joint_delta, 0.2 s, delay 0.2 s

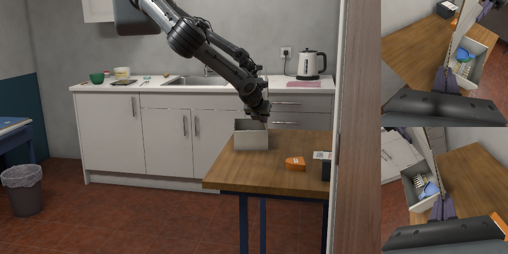R joints 43 56 -84 92 -16 7 -132, 486 -183 161, 37 67 -65, 88 -48 0, 6. L joints 53 43 -88 76 -28 19 -139, 531 133 170, 18 -74 -65, -97 -24 0, 6. Torso joints 677. Base. Camera 195 -1681 572, 0 96 -28, 100 -1 -5

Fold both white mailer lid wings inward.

R425512514596624321570494 L411551549634609316599494 B500500500
